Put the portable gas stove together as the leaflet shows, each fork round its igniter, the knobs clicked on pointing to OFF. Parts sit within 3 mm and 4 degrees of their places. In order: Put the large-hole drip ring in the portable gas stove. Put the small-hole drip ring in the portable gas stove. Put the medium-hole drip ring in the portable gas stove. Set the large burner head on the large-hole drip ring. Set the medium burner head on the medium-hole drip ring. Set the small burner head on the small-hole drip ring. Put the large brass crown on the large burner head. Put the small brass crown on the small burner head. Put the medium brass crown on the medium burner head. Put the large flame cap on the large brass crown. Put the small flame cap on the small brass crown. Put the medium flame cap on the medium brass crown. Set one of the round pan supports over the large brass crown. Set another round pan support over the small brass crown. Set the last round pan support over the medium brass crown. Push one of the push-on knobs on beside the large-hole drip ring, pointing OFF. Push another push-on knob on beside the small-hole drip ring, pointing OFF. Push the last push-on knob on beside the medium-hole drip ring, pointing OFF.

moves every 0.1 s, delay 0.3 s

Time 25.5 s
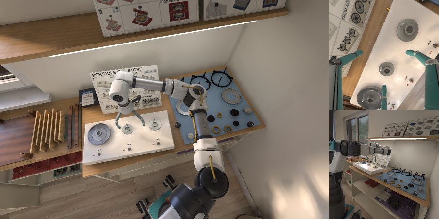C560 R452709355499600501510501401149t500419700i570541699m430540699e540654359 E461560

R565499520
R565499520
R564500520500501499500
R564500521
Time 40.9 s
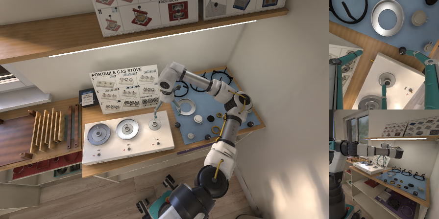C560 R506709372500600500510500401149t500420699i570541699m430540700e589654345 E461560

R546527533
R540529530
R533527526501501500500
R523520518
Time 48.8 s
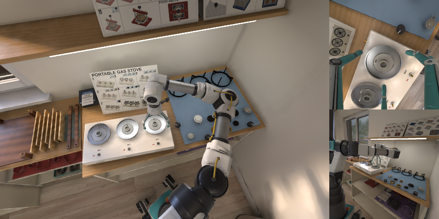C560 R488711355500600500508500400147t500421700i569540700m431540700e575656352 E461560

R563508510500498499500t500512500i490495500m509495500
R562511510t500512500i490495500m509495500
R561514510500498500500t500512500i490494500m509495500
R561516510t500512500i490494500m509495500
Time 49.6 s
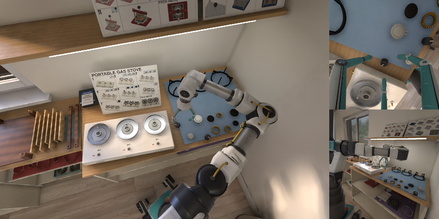C560 R529715362500600500512500401087t500453700i543525700m454527700e610653328 E461560

R543513507t500504499i496498499m503498499
R529509504t500501500i499500500
R516504502500499500500
R506500500
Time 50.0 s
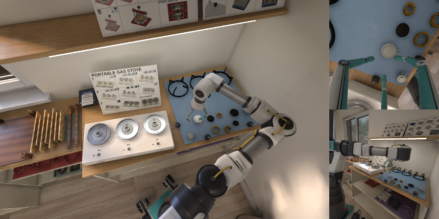C560 R549721365500600500514500401068t500460700i536520700m465520700e621651314 E461560

hold
hold
hold
R499510499
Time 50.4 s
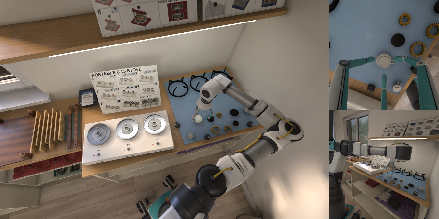C560 R556724367500600500515500401066t500461700i534520700m466519699e624650309 E461560

R499521500
R499526500
R500524499
R500515499
hold
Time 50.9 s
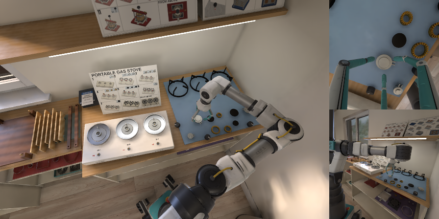C560 R556728367500600500515500401066t500461700i534520700m466519699e624650309 E461560

hold
Rt500503500i497498500m502499501
Rt500509500i492496500m507496501
Rt500502500i497498500m502499500
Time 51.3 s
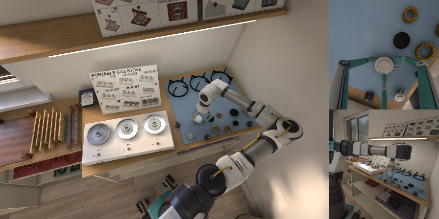C560 R556734367500600500515500401066t500461700i534520700m466519699e624650310 E461560

Rt500508499i490494498m510494498
Rt500514496i483490495m517490495
Rt500518495i478487493m522487493
Ri479488494m522488494
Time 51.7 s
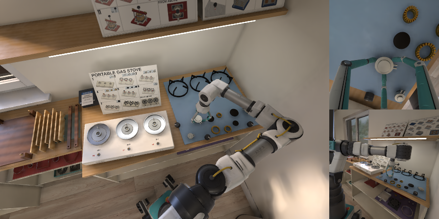C560 R556734367500600500515500401056t500465700i530517700m470517700e624650310 E461560

Rt500515497m522487494
hold
Ri479488494
hold
hold
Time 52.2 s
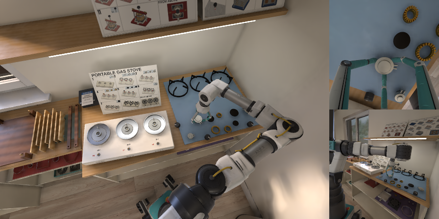C560 R556734367500600500515500401052t500469698i528516699m472517699e624650309 E461560

R499488499500498500500
R498478498500495500500
R491470497500489500500
R484469495500483499500
R472473493500479499500
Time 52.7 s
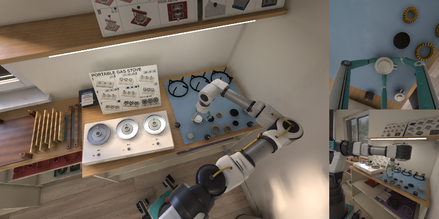C560 R556732367500600500516500401052t500468699i528516699m472517699e624650309 E461560

R463478492500477500500
R457482491500477500500
R456484490500477500500
R455484490500477500500
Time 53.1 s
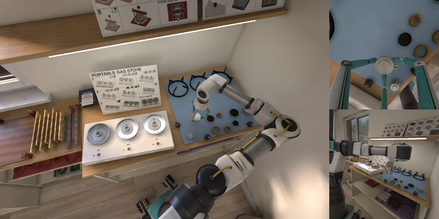C560 R550723366501600500535500406052t500468699i528516699m472517699e622650312 E461560

R455484490500477500500
R454484490500477500500
R454485490500477500500
R455485490500477500500i478489494
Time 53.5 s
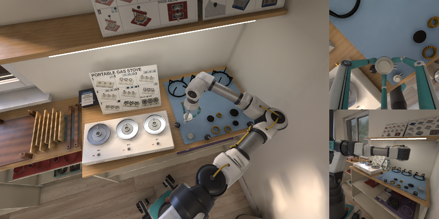C560 R535718363500600500559500419052t500468699i528516699m472517699e615652322 E461560

R455485490500477500500
R454485490500477500500e463501529
R454486490500477500500e462498527
R454487490500477500500
